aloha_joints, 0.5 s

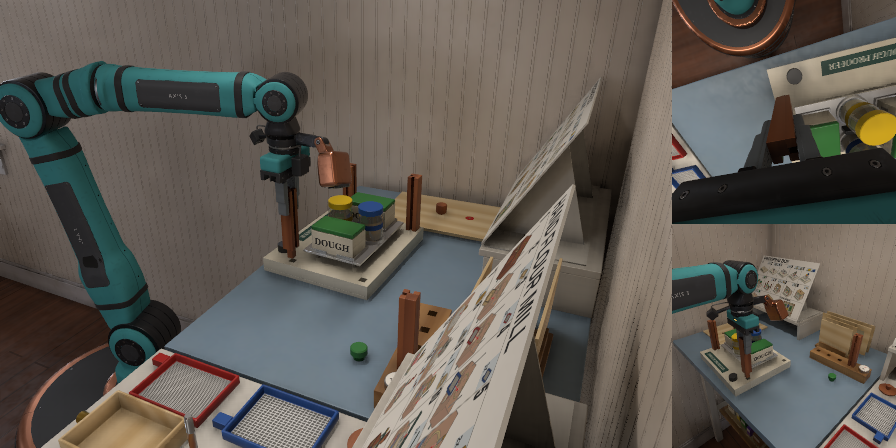R joints 6 -19 110 0 89 17, 458 -44 163, 0 0 -100, 40 92 0, 26. Base. Camera 674 -1053 616, -10 89 -44, 99 11 -2
[0.113, -0.330, 1.928, 0.002, 1.547, 0.301, 0.23, 0.000, 0.000, 0.000]

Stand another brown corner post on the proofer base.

[0.117, -0.325, 1.931, 0.002, 1.540, 0.296, 0.00, 0.000, 0.000, 0.000]
